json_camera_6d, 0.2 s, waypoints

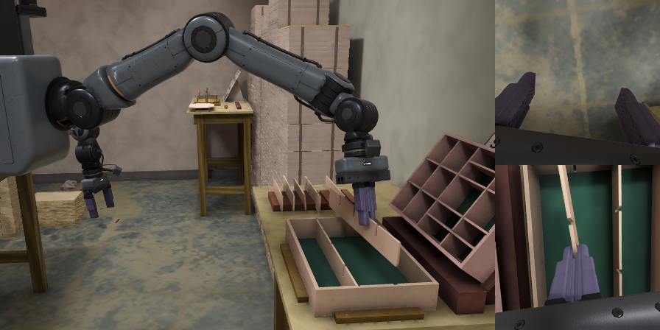R 237 107 844, 8 99 -9, -98 6 -20, 3. L -519 158 1522, 15 96 23, -23 26 -94, 94. Base. Camera 1291, -1 -97 -26
{"right": {"position": [0.237, 0.107, 0.844], "rotation": [0.190, -0.107, -0.976, -0.978, 0.060, -0.197], "gripper": 0.003}, "left": {"position": [-0.519, 0.158, 1.522], "rotation": [0.962, -0.088, -0.260, -0.229, 0.263, -0.937], "gripper": 0.094}, "base": [0.000, 0.000, 0.000]}

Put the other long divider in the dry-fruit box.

{"right": {"position": [0.243, 0.126, 0.830], "rotation": [0.076, -0.106, -0.991, -0.996, 0.030, -0.080], "gripper": 0.000}, "left": {"position": [-0.519, 0.158, 1.522], "rotation": [0.962, -0.088, -0.260, -0.229, 0.263, -0.937], "gripper": 0.094}, "base": [0.000, 0.000, 0.000]}
